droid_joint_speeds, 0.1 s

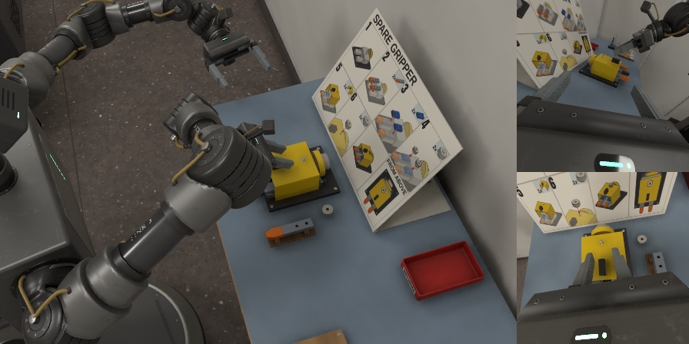R joints 120 -2 -115 110 -75 -22 25, 585 -37 121, 71 -5 -70, -6 -100 0, 33. L joints 63 49 -55 77 -49 50 -130, 612 224 122, 10 -99 -12, -99 -10 5, 110. Torso joints 636. Base. Camera 263 -701 1190, 20 51 -84, 90 -43 -5

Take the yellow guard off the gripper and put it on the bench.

[0.08, -0.19, -0.15, -0.05, 0.03, 0.08, 0.28, 0.70, 0.00, 0.00, 0.00, 0.00, 0.00, 0.00, 0.00, 0.00, 0.001, 0.000, 0.000, 0.00]
